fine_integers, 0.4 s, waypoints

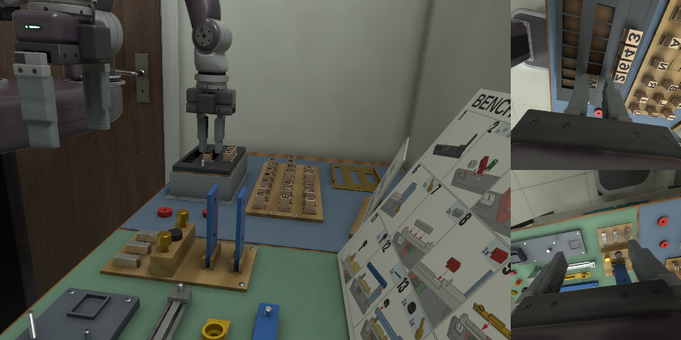R 280 -226 199, 0 0 -100, -1 100 0, 94. L 353 129 98, 0 0 -100, 100 1 0, 24. Base. Camera 551 -617 292, -12 95 -30, 99 15 5
28012,-22570,19935,121,-31386,-14,9400,35332,12885,9842,-22083,-22338,-16,2386,0,0,0

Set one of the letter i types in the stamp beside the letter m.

28067,-22596,19913,121,-31384,-15,9400,43597,9833,9301,-22083,-22345,9,2386,-16,-11,-2
